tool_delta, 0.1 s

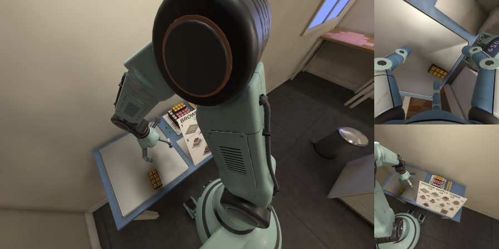R -143 553 271, 19 98 4, 56 -8 -82, 111, tips 0 -63 147, 55 31 147, -55 31 146. Base. Camera 700, 0 80 60, 100 0 0

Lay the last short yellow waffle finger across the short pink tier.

R466543520502503479501t500500500i500500500m500500500
